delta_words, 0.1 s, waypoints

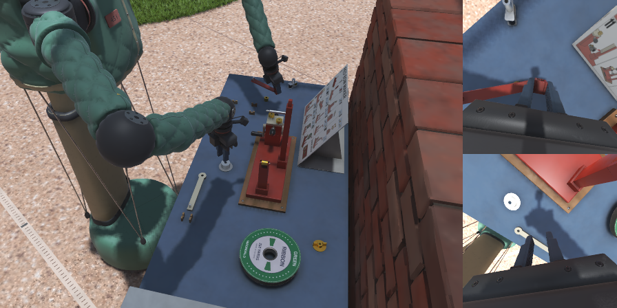R -30 952 968, 0 100 0, 62 0 -79, 25. L 223 1034 1506, 30 94 17, 41 3 -91, 23. Base. Camera 1131, 0 70 72, 100 0 0

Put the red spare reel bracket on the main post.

R left 43 down 33 away 13 ccw 13 L left 3 up 23 near 37 tipaway 4 cw 14 tipright 1 close 23 B500500500
